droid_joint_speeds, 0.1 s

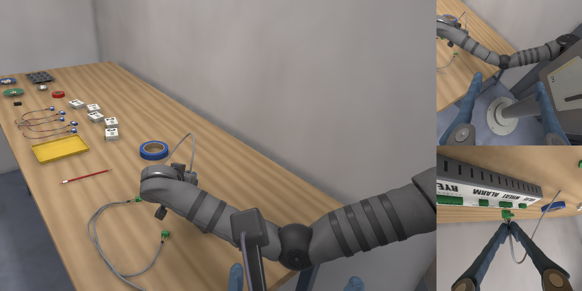R joints 49 -11 11 60 -36 -117 112, 661 -405 102, 1 -86 -51, 100 1 1, 5. L joints 56 43 -23 126 -94 102 -36, 358 77 350, -15 -83 -53, -97 2 24, 124. Camera 398 337 680, 20 -84 -51, -96 -27 6

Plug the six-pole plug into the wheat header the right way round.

[-0.47, 0.24, -0.42, 0.77, 0.40, 0.31, -0.65, 1.00, 0.00, 0.00, 0.00, 0.00, 0.00, 0.00, 0.00, 0.00]
